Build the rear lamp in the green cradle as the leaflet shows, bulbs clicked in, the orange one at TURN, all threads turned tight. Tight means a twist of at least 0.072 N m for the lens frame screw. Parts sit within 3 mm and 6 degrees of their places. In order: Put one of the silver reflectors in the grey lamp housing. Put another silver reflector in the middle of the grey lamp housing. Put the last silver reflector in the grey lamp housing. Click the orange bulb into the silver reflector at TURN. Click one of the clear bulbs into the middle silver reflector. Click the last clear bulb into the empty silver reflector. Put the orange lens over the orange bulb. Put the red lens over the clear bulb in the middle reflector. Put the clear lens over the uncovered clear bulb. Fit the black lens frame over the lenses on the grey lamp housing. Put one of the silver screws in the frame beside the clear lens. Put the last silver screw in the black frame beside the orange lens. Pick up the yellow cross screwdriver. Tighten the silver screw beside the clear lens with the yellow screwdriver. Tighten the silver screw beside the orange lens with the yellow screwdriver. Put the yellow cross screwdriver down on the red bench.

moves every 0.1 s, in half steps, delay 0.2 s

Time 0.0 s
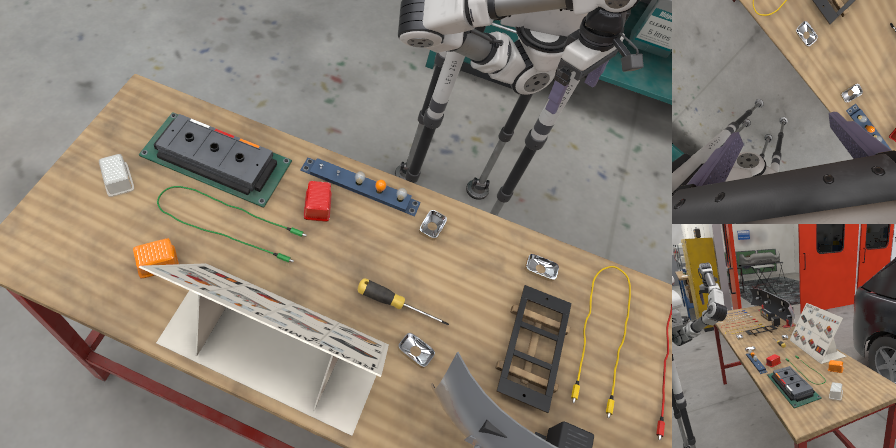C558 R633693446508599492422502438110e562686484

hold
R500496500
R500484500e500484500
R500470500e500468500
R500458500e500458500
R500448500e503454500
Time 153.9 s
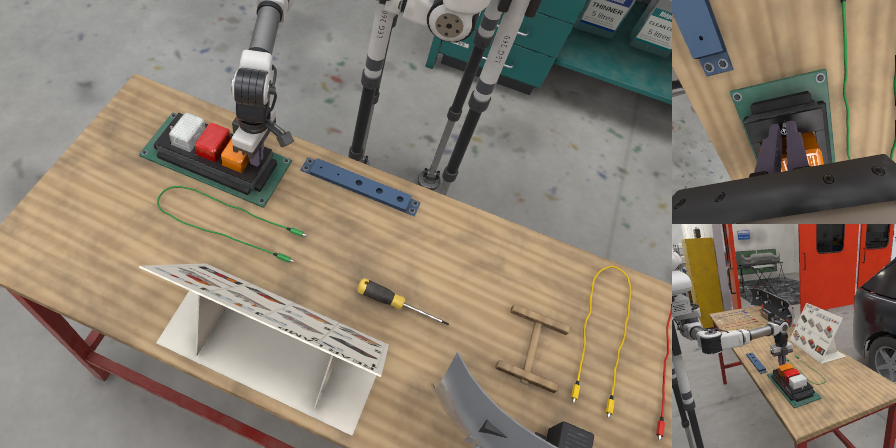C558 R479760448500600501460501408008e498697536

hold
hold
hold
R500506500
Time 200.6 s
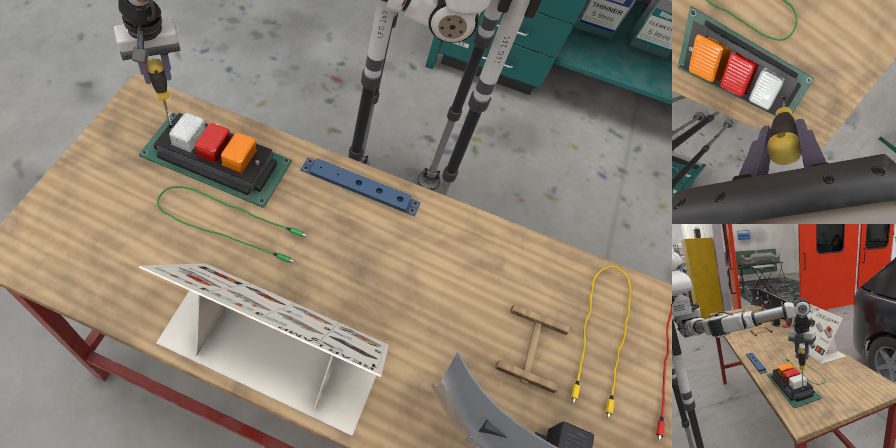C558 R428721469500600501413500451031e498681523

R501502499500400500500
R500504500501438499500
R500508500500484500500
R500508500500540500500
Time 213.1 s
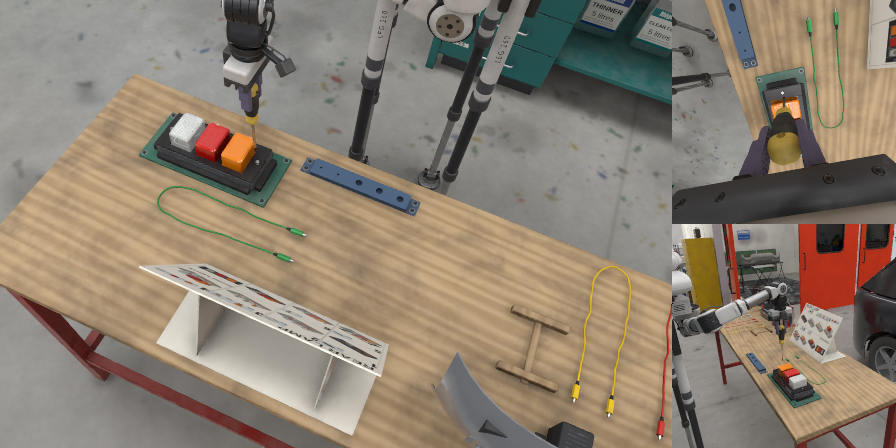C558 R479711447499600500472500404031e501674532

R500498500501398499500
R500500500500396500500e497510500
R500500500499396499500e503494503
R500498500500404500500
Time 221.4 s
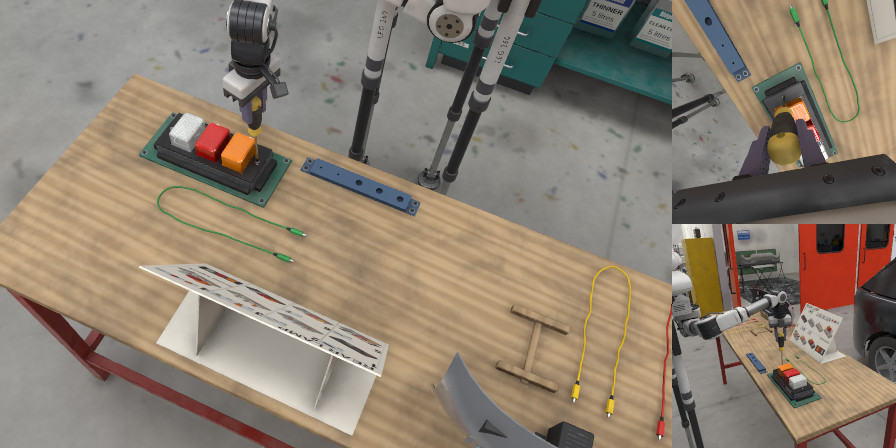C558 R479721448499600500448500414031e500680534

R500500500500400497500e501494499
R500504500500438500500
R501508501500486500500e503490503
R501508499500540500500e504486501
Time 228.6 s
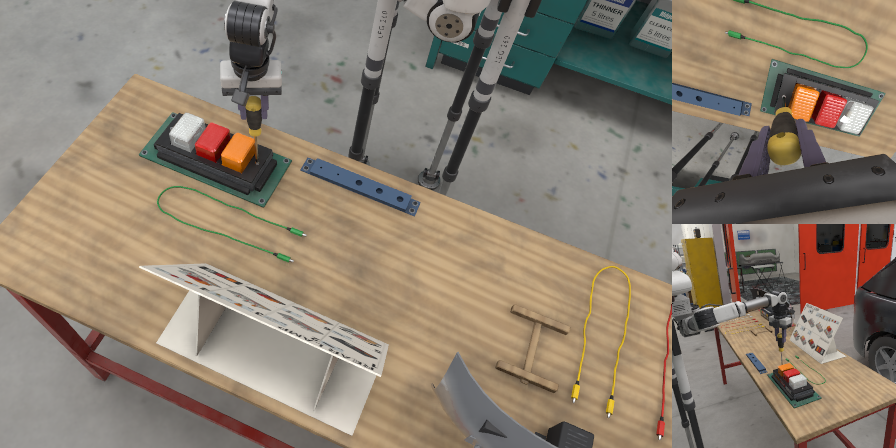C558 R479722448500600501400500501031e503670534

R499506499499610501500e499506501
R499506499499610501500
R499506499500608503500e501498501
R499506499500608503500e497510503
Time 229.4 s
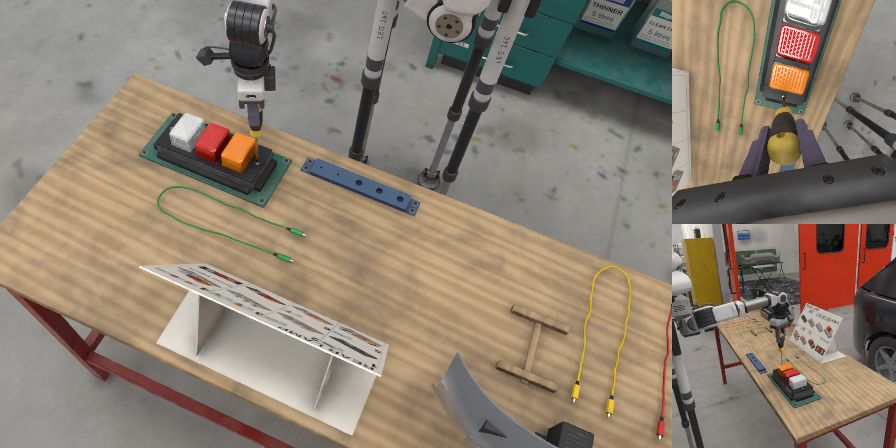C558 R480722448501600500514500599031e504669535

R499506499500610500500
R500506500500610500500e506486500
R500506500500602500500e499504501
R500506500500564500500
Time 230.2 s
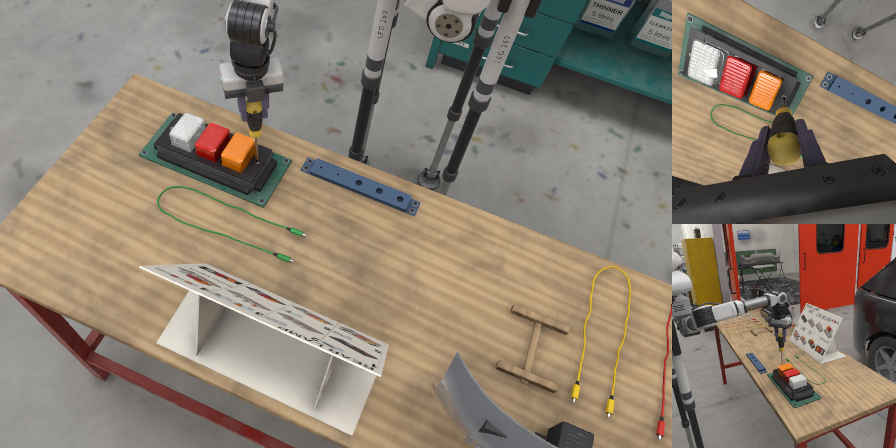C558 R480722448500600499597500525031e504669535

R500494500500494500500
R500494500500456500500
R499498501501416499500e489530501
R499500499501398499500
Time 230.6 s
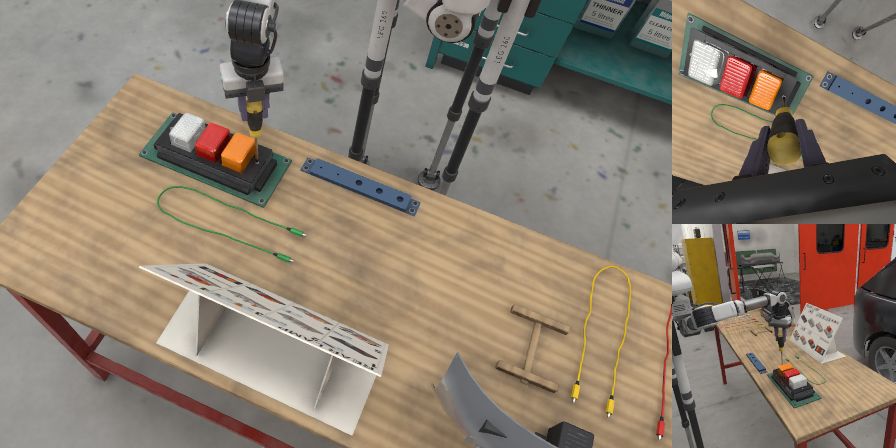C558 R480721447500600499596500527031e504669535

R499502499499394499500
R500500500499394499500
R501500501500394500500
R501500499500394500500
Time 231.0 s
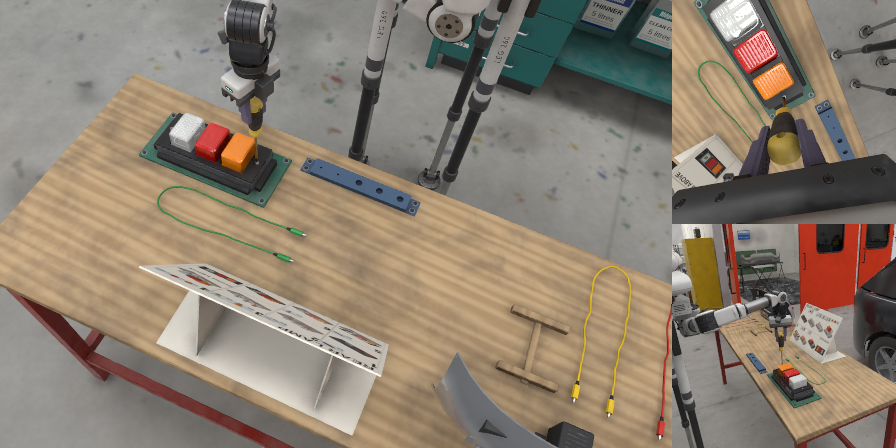C558 R479721448501600499548500588031e501677535

R500500500500394500500
R500500500500394500500e500500500
R500498500500394500500
R500498500500394500500
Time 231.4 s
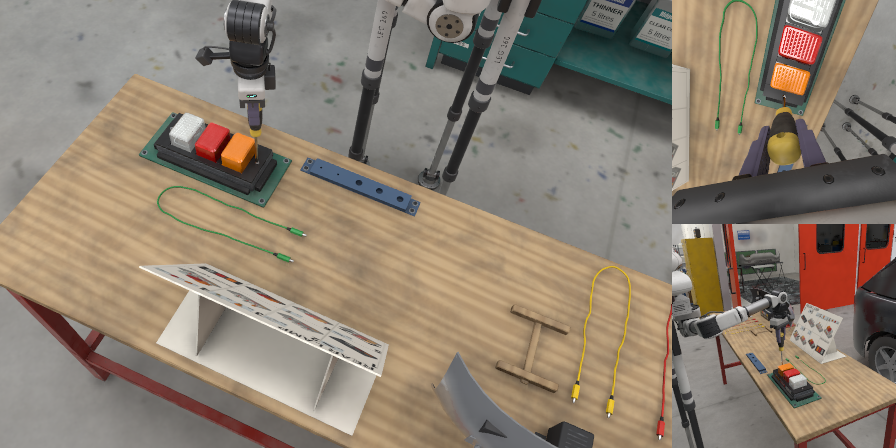C558 R479721448501600500481500598031e500680534

R500500500499392499500e500498500
R500500500499392499500e504484501
R500500503500394500500
R500500500500394500500
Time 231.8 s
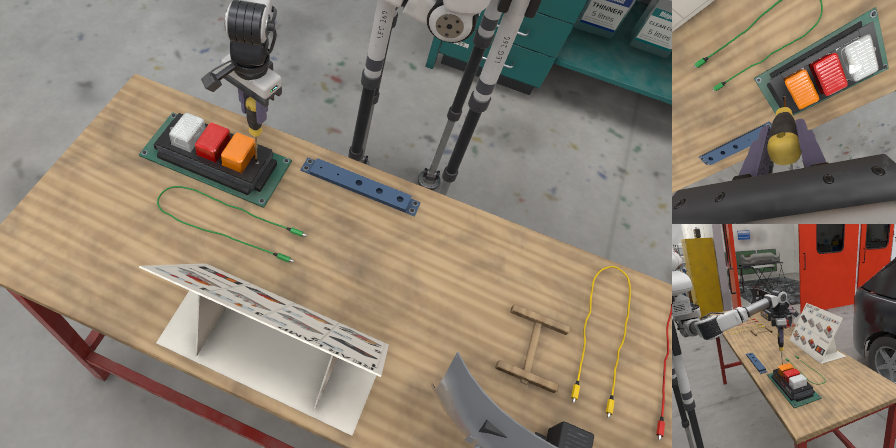C558 R479721447500600500416500554031e500680534

R499500499501394499500e501494499
R500500500501394499500
R500500500500394500500
R500500500499392499500e500500503
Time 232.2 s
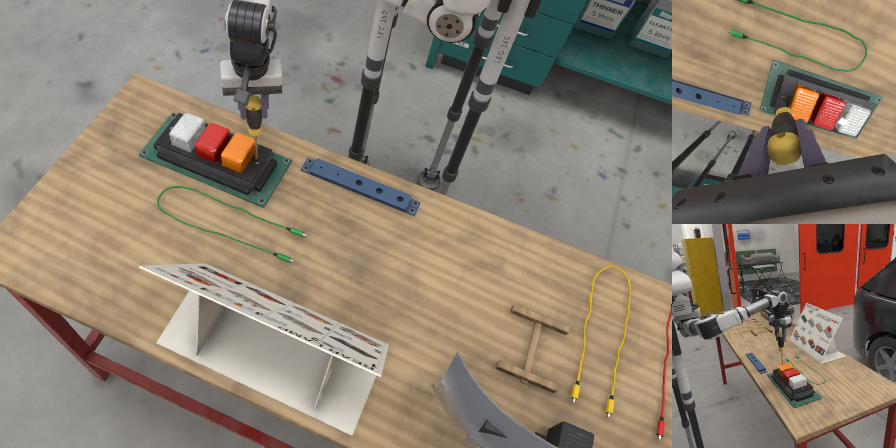C558 R479721448500600501402500478031e500679534

R500500500499392499500e504488504
R500500500500394500500
R500500500500394500500
R500500500500394500500e501494501
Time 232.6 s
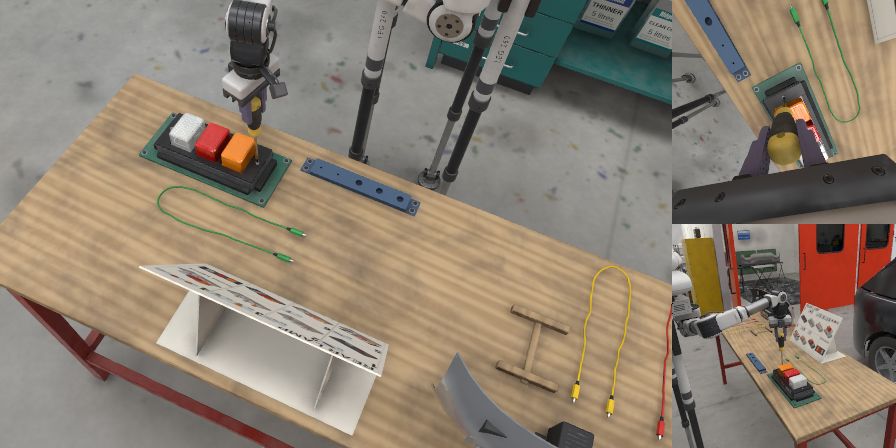C558 R479721448499600500457500410031e500680534

R500500500501402499500
R500504500500438500500e500498500
R499510499500484500500
R500508500500540500500
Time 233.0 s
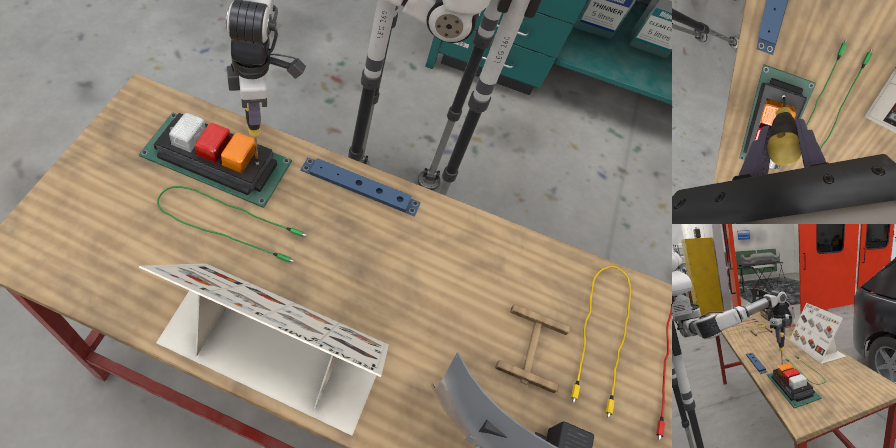C558 R479721448499600500523500403031e500680534

R500506500500584500500
R500506500500604500500
R500506500500608500500
R501506499499610501500
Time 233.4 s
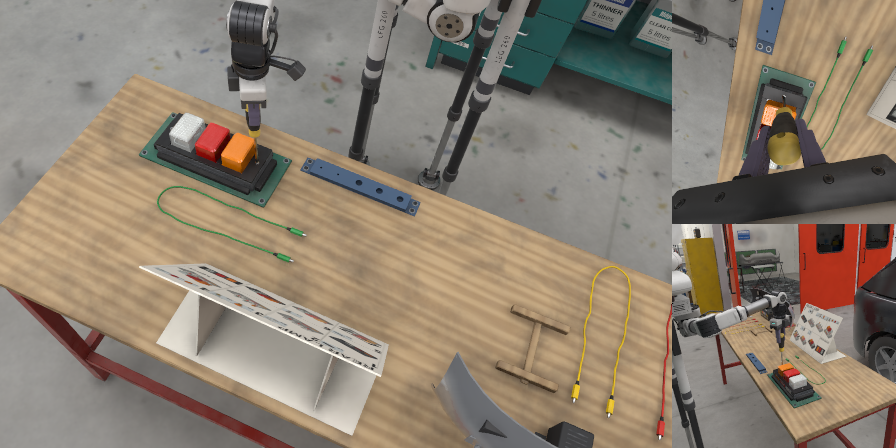C558 R479722448499600500502501400031e501678534

R501506499499610501500e504490504
R500506500499608501500
R499506499499608499500
R499506499497610500500
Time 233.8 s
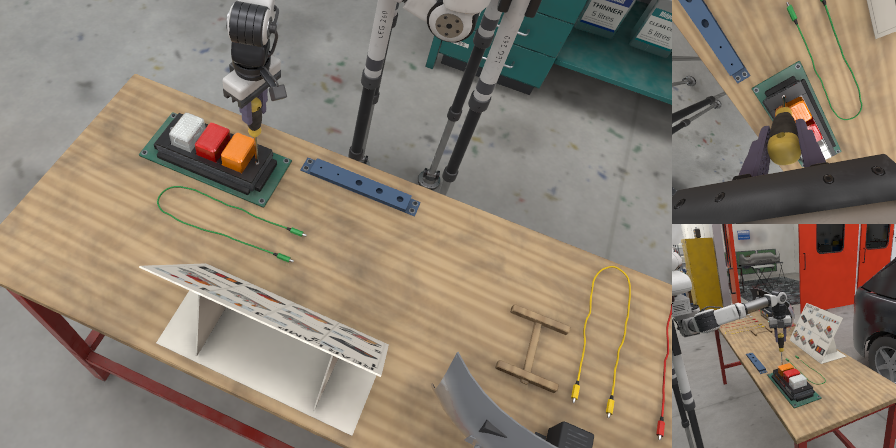C558 R480722448499600501429500429031e502674534

R501506499499610501500e504490501
R501506499499608501500e499504501
R500506497499608501500
R499506499499608501500e499504501
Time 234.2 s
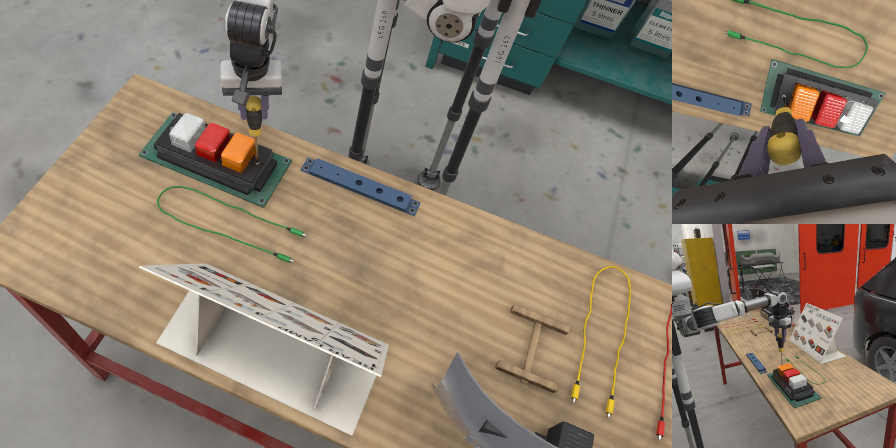C558 R480722448500600501401500511031e503670534

R499506499499608501500e497508503
R499506499499610501500e500500500
R499506499499610501500e499506501
R499506499499608501500
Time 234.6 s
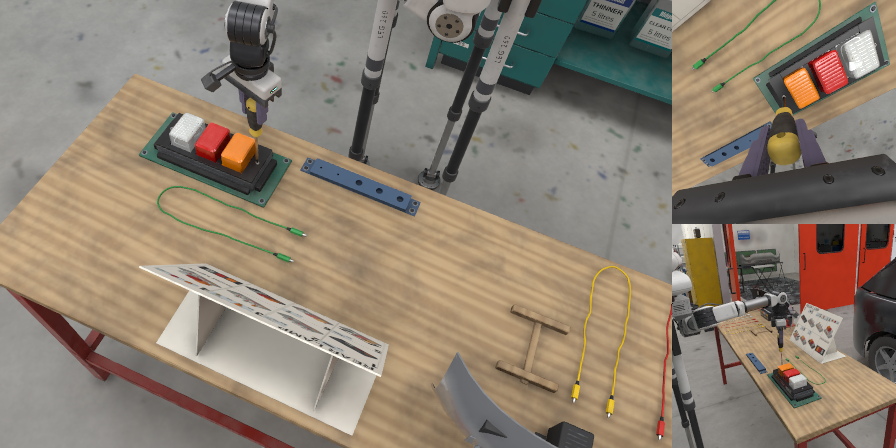C558 R480722448501600501431500572031e503670534

R499506499500608503500e497508503
R499506499500610503500
R499506499500610500500e502498504
R500506500500608500500e502498504
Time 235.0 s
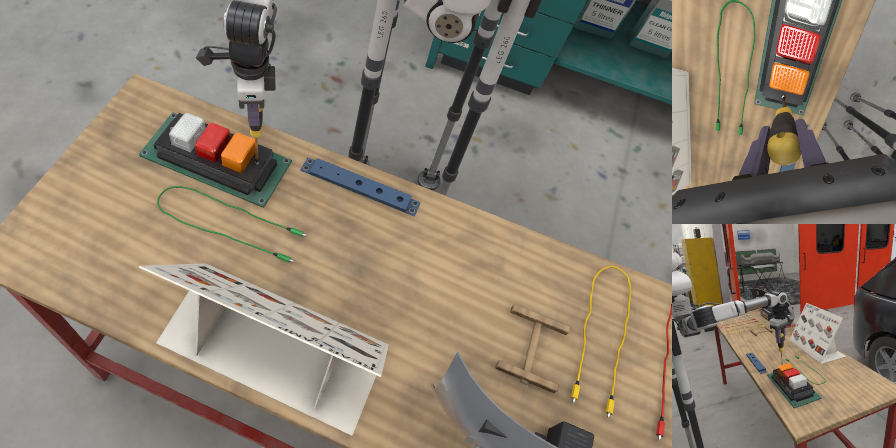C558 R480722448501600500514500599031e504670534

R500506500501608501500e496512502
R500506500501610501500e497508503
R500506500500602500500
R500506500500564500500
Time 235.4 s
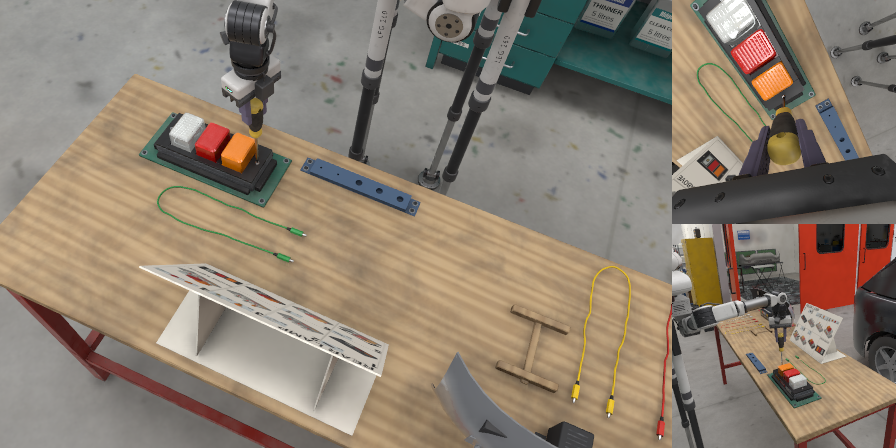C558 R480722448500600500574500567031e503670535

R500506500500524500500
hold
hold
R500498500
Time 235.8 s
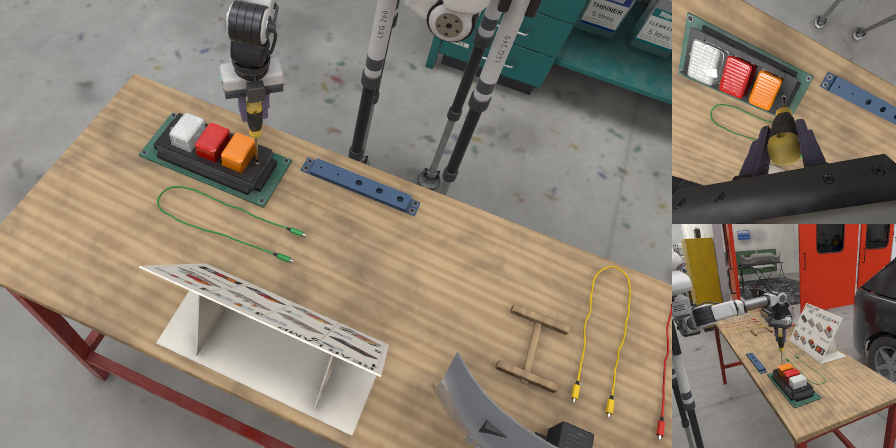C558 R480722448500600499597500525031e504668535

R500494500500494500500
R500494500500458500500
R500498500501418499500
R500500500501398499500
R500500500499394499500
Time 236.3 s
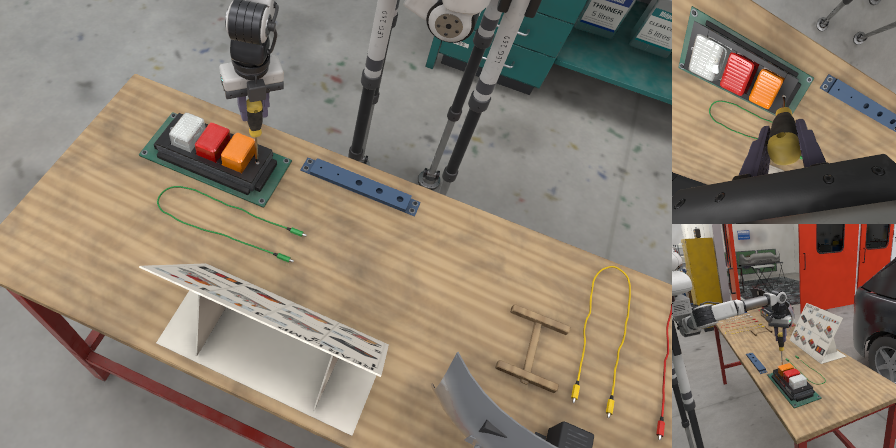C558 R480721447500600499593500538031e504669535

R500500500499394499500
R500500500500394500500e490530496
R500500500500392500500
R500500500500392500500
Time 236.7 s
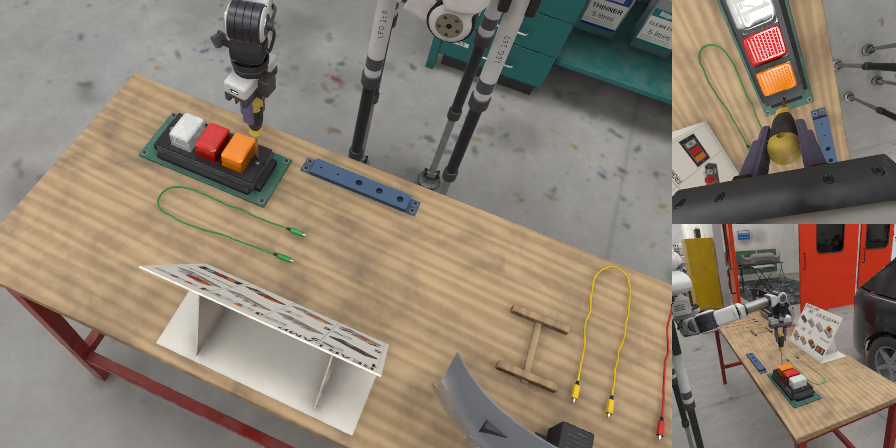C558 R480721448501600500540500592031e502675535

R500500500500394500500
R500500500500394500500e501494499
R500500500500394500500
R500500500499394499500
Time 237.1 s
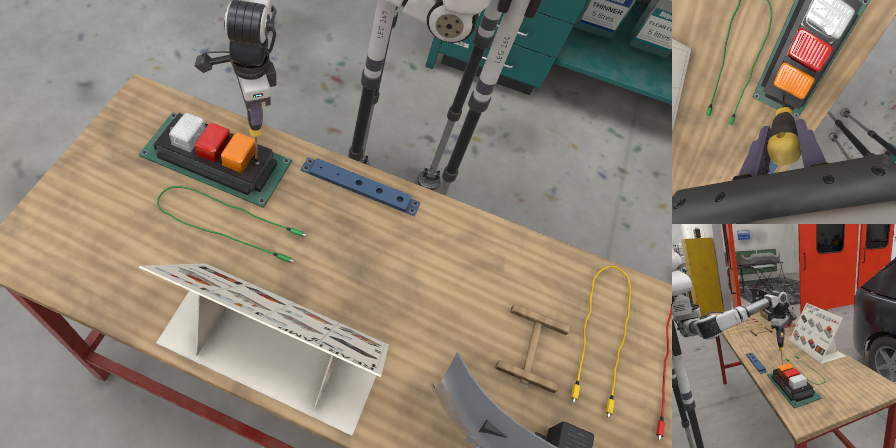C558 R479721448501600500461500592031e500680534

R500500500500394497500e501496501
R500500500500394500500
R500498500499394501500
R500500500500392500500e499506501
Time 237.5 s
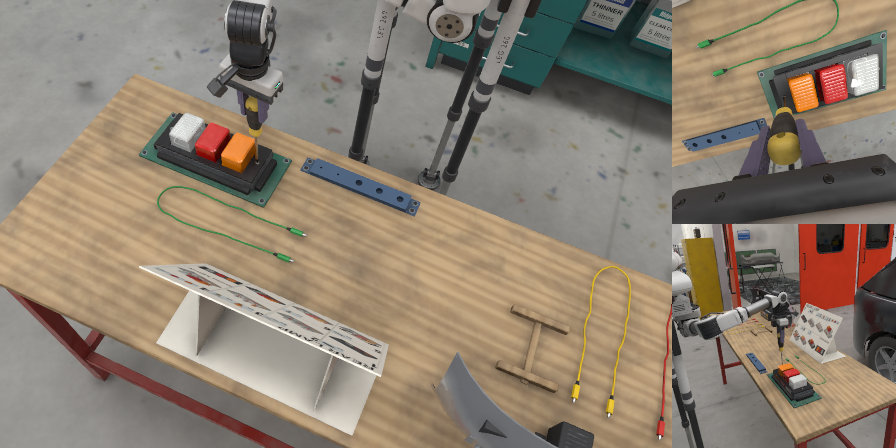C558 R479721448500600501404500528031e500679534

R500500500500392497500e504486501
R499500501501394499500
R500500500500394500500
R500500500500394500500e499504501
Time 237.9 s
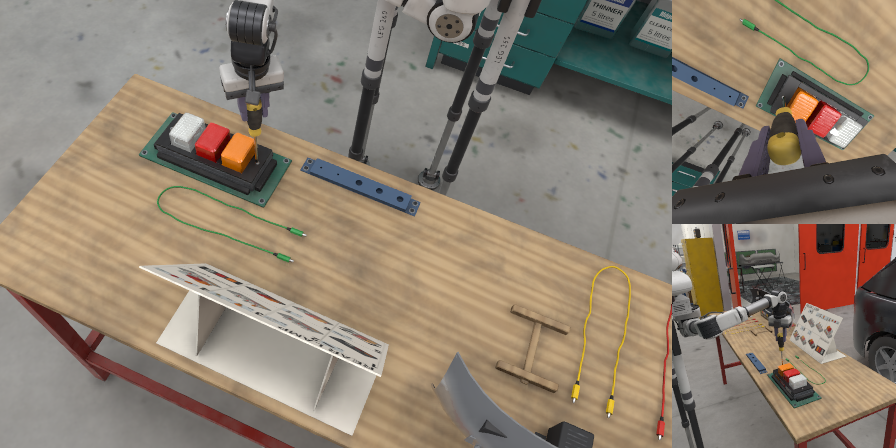C558 R479721448500600501414500450031e500679534

R500500500501394499500e503488503
R500500500501394499500
R499500499499394499500e499508501
R500500500499400499500e504490504
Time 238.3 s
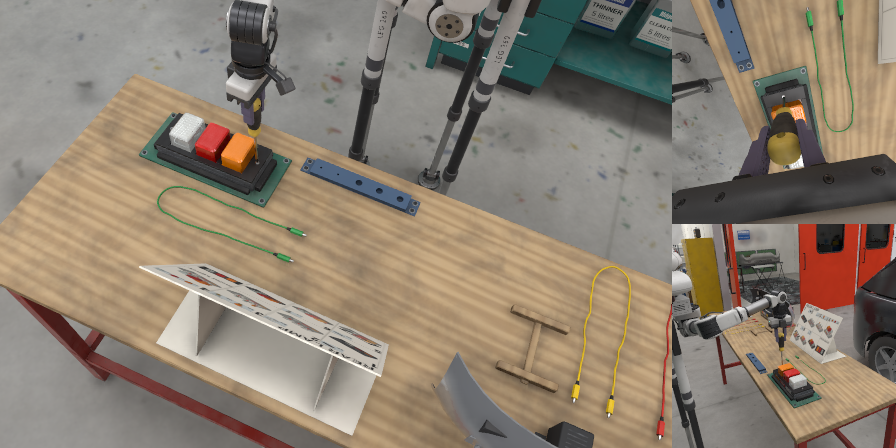C558 R479721448499600501466500406031e500679534

R500504500500438500500
R500508500500484500500
R500508500500540500500
R500506500500584500500
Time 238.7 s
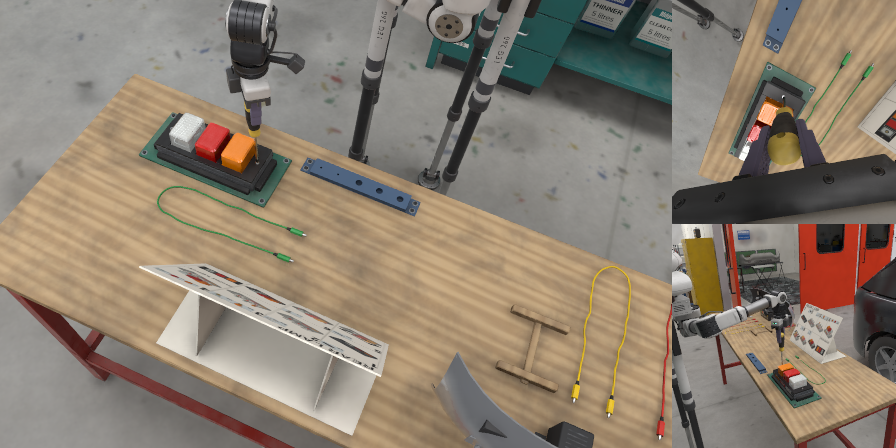C558 R479722448499600500531500405031e501679535

R500506500500604500500
R501506499500608500500
R501506499500610500500e504486501
R500506500500610500500
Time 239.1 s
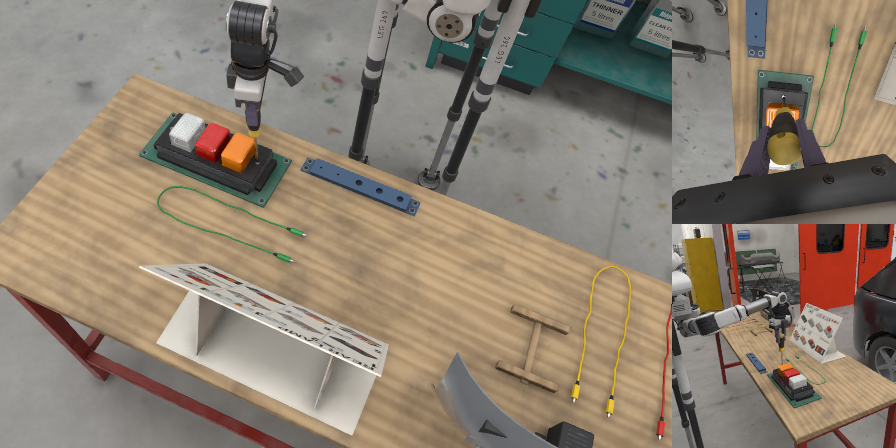C558 R479722448499600500482500402031e501676535

R500506500500608500500
R500506500499608501500
R501506499499608501500e504490501
R500506497500608500500e499504501
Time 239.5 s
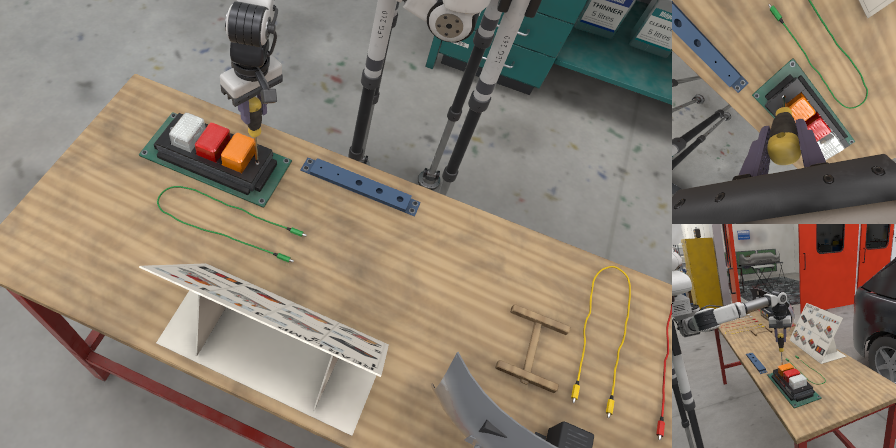C558 R479722448500600501412500453031e503670534

R499506499500610500500
R500506500499610501500e497508503
R500506500499608501500
R499506499499608501500e501498501
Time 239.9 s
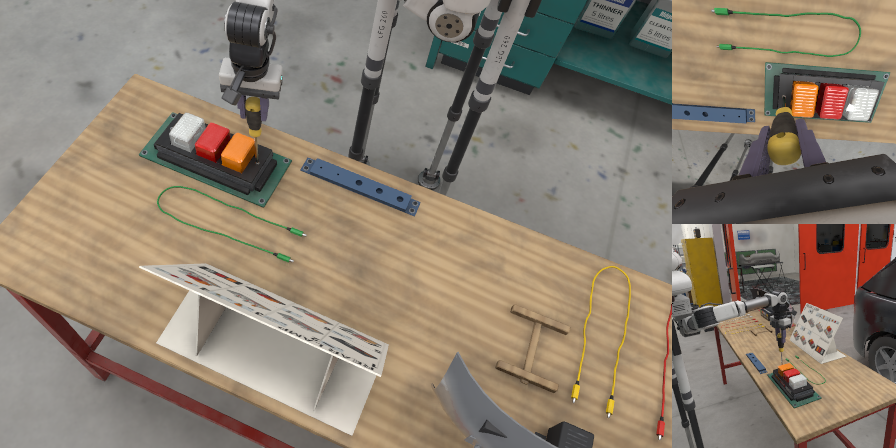C558 R479722448501600501405500531031e503670534

R499506499500610500500e497510503
R500506497501608501500
R501506499500608503500e499504501
R500506500499610501500e497510506
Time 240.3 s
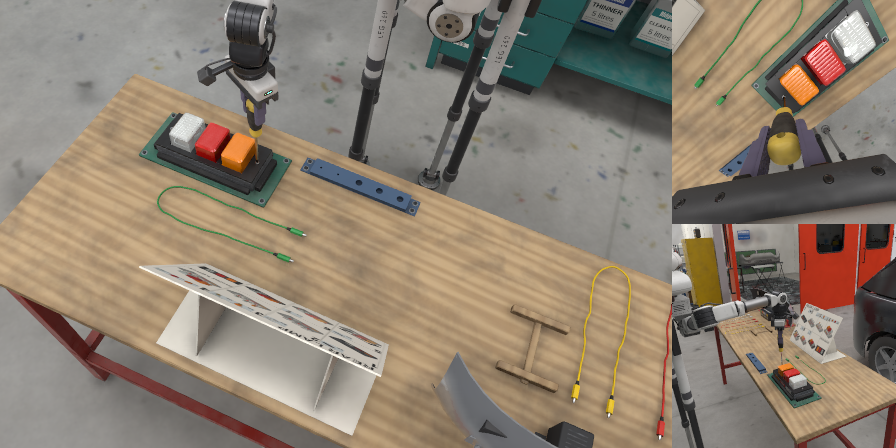C558 R479722448501600500447500585031e503670534

R497506500500610500500
R499506499500608500500e503494500
R500506500501608501500e497508503
R500506500501608501500e496512504
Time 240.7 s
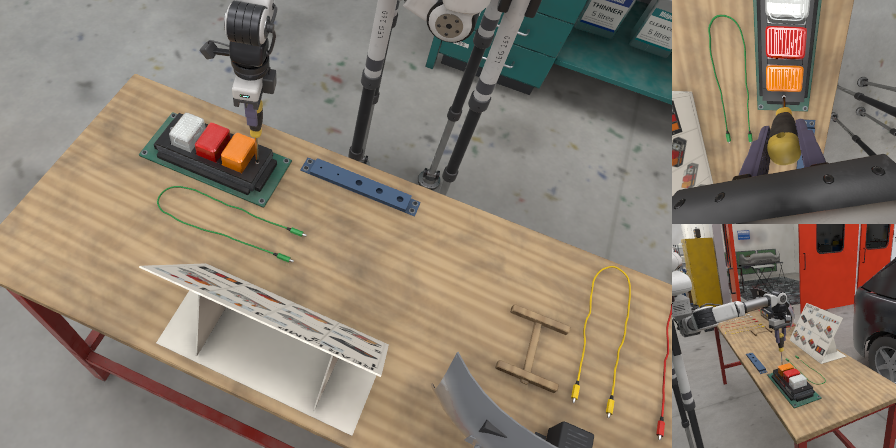C558 R479722448501600500524500597031e504670535

R500506500500610500500
R500506500500602500500
R500506500500564500500
R500506500500524500500
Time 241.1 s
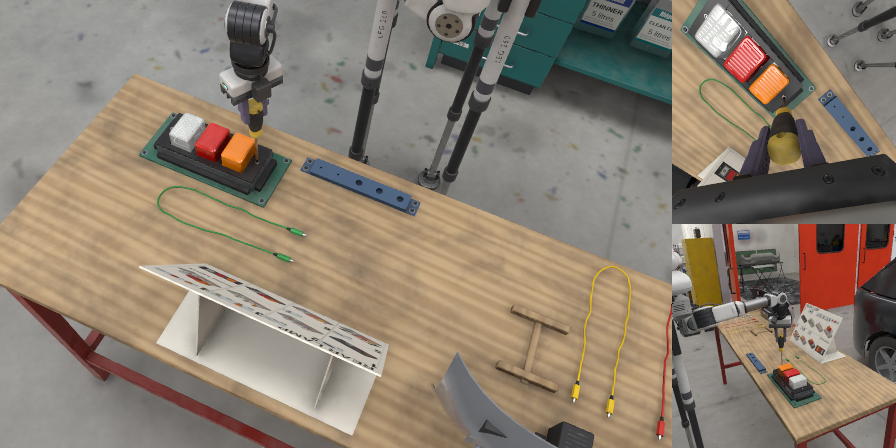C558 R479722448500600499591500542031e504668535

hold
hold
R500498500
R500494500500494500500
R500494500500458500500
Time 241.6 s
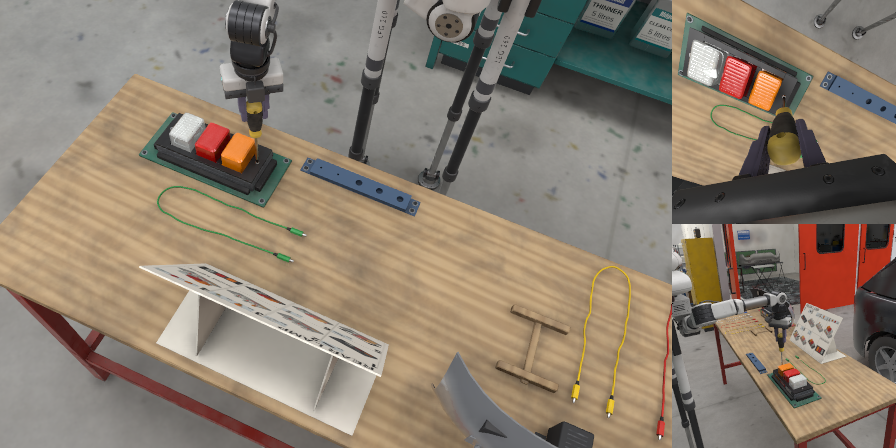C558 R480722448500600499597500525031e505667535

R500498500501416499500
R500500500501398499500
R500500500500394500500e487536502
R500500500499394499500
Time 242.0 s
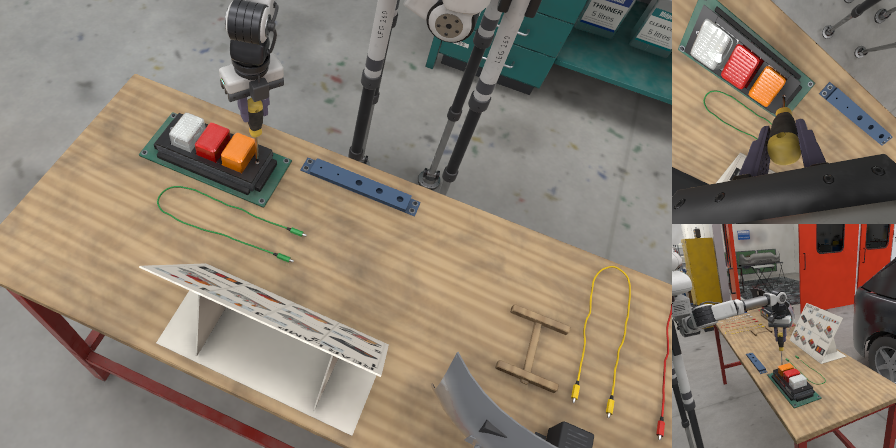C558 R480721448500600500584500554031e504669535

R500500500499394499500
R500500500500394500500
R500500500500392500500
R500500500500392500500
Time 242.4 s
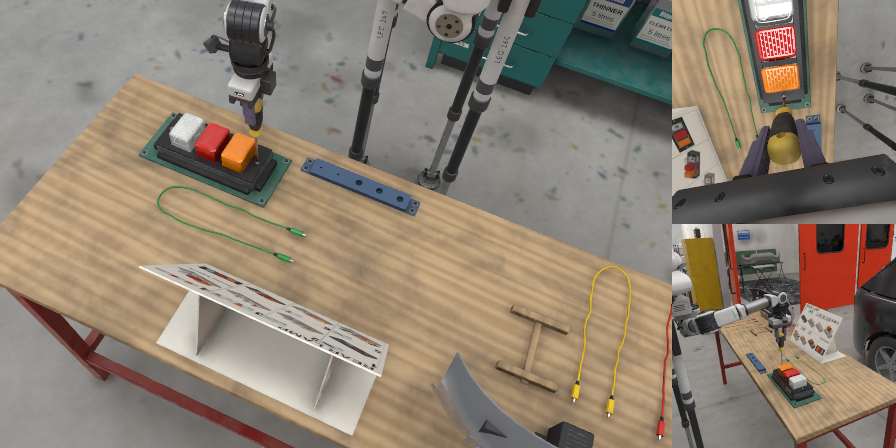C558 R479721448501600500521500598031e501676535

R500500500500394500500
R500500500500394500500e501494499
R500500500500394500500
R500500500499394499500
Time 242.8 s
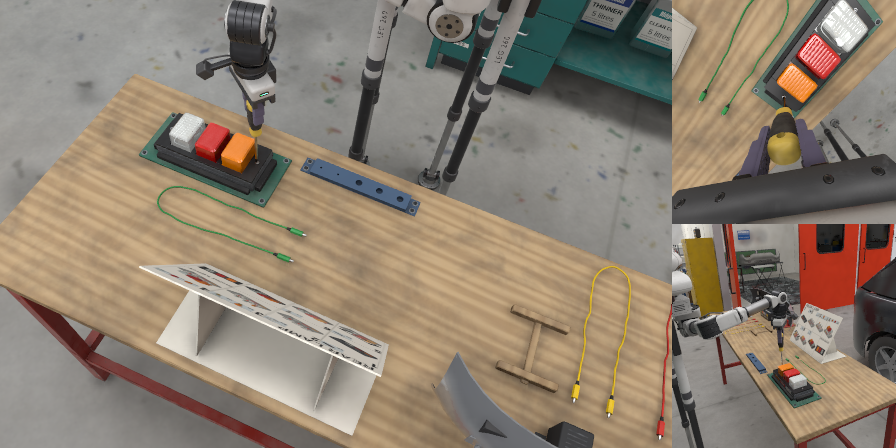C558 R479721448500600500436500577031e500680534

R500500500500394497500e501494501
R500500500500394500500
R500498500499394501500
R500500500500392500500e499506499
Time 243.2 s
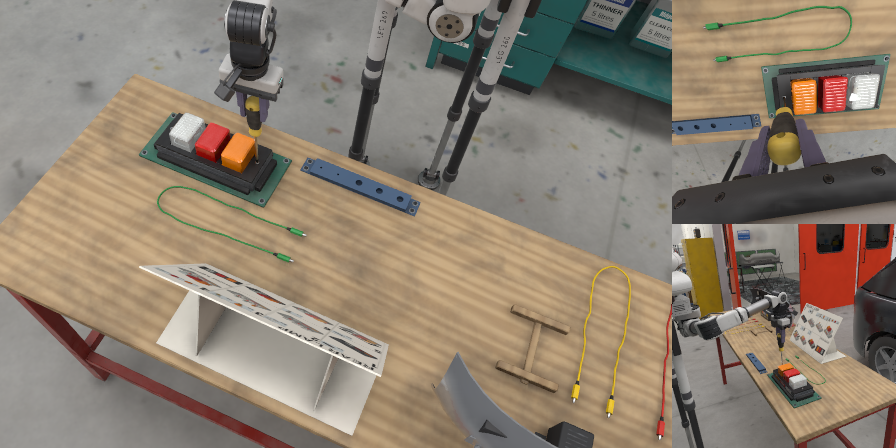C558 R479722448501600501402501518031e500680534

R500500500501392499500e504486501
R499500501501394499500
R500500500500394500500
R499500499499394499500e501494501
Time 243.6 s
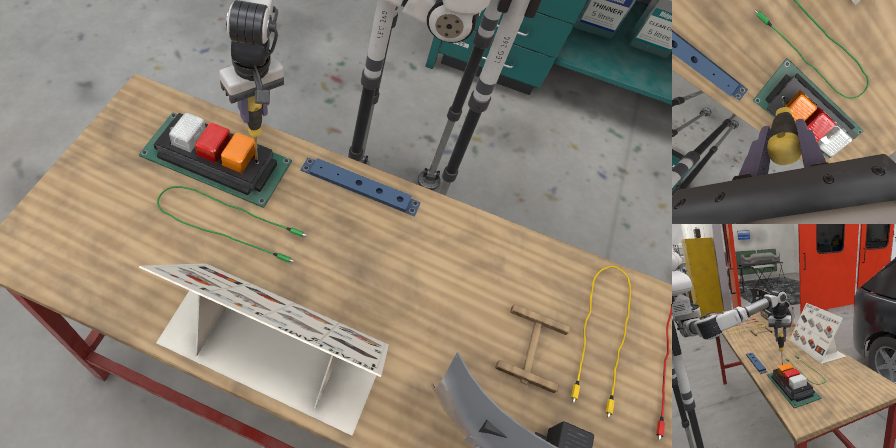C558 R480721448499600501425500434031e500680534

R500500500501394499500
R500500500500394500500e499504499
R501500499500400500500
R500504500500438500500
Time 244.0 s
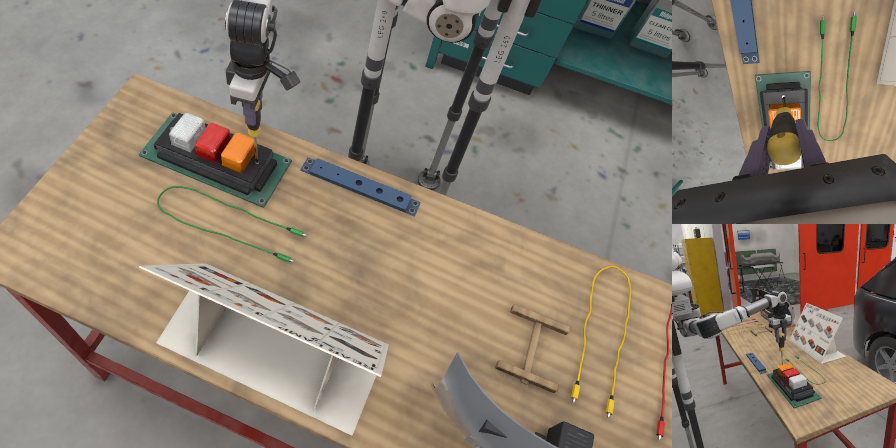C558 R479721448499600500485500401031e500680534

R500510500500484500500
R500508500500540500500
R500504500500584500500
R500504500499604499500
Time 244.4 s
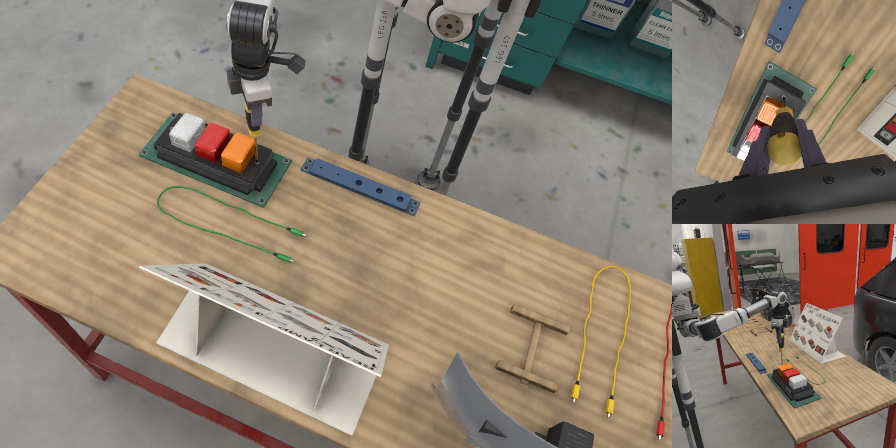C558 R479722448499600500531500405031e500682534

R500506500499610499500
R501506499500610500500
R501506499500608500500
R501506499500608500500e504490501
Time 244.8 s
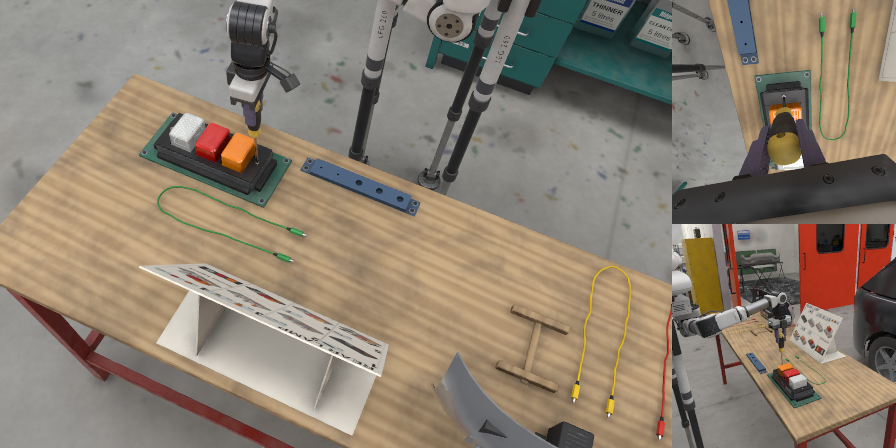C558 R479722448499600501463500407031e501678534

R500506500499610501500
R499506499499608501500
R499506499500608500500
R499506499499610501500
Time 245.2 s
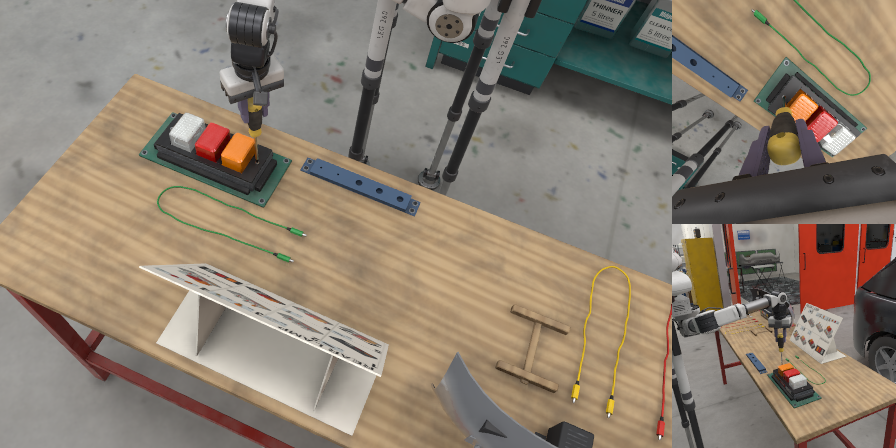C558 R480722448500600501407500462031e502674534

R501506499499610501500e500500503
R501506499499608501500
R499506499499608501500e500498500
R499506499499608501500e496510502
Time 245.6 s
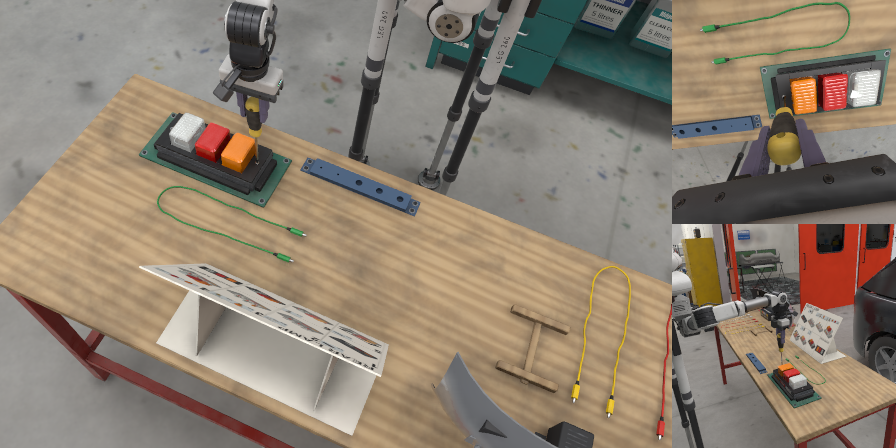C558 R480722448500600501408500540031e503671534

R499506499501608501500
R499506499501608501500e500502503
R500506500500610503500e499508504
R500506500500610503500
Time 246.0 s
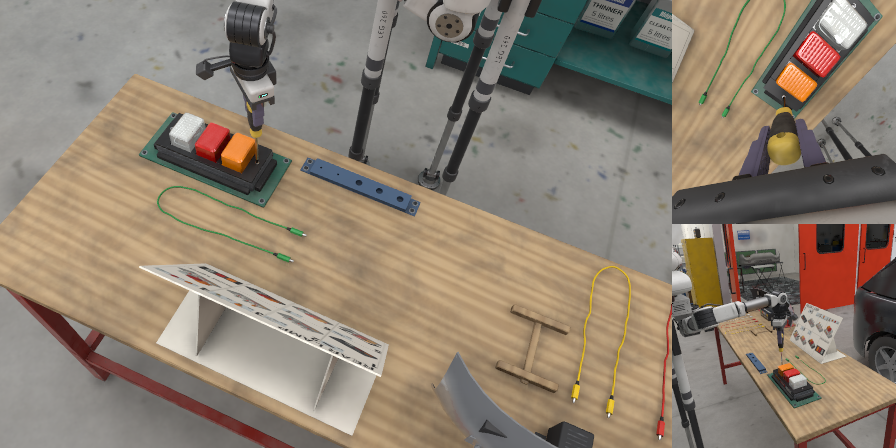C558 R479722448501600501464500593031e503670534

R500506500500608500500e503494503
R500506500500608500500e497508503
R500506500501610501500e496512502
R500506500500610500500
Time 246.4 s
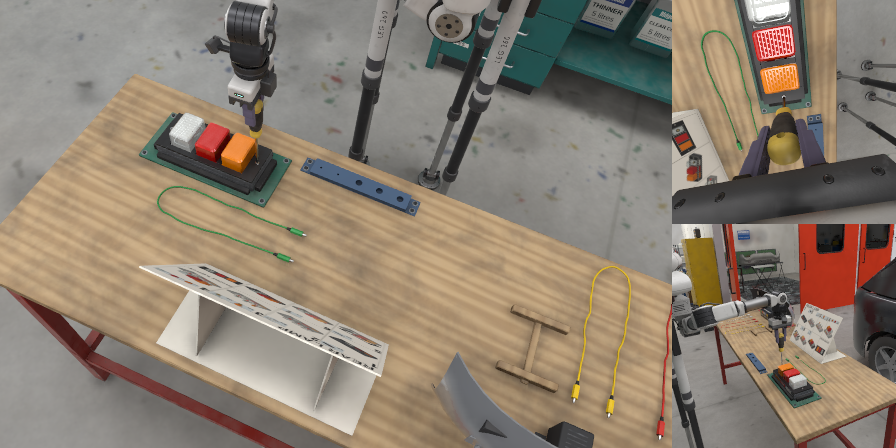C558 R480722448501600500542500591031e504670535

R499506501500602500500
R500506500500564500500
hold
R500506500501506499500
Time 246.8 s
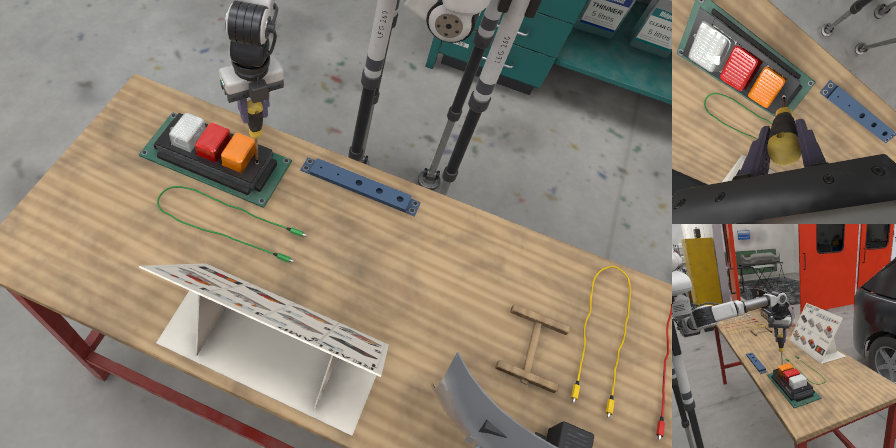C558 R479722448500600499596500529031e505668535

hold
hold
R500498500
R500494500500494500500
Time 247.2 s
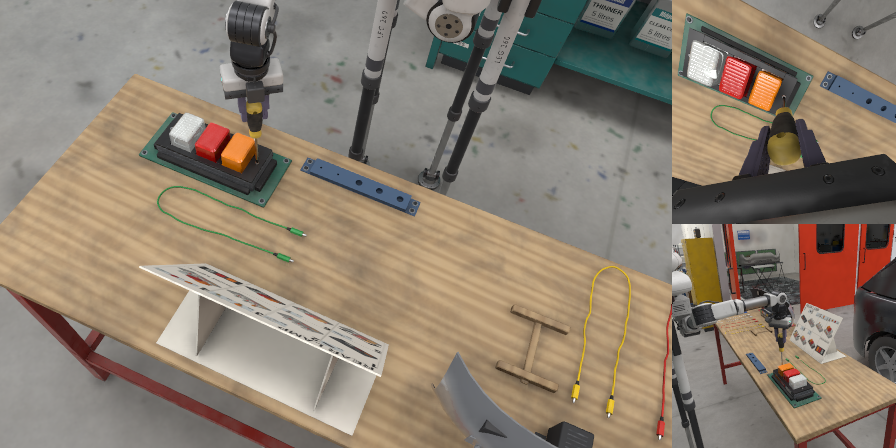C558 R479722448500600499597500524031e505667535

R500494500500456500500
R500498500500416500500
R500500500500398500500
R500500500501394499500
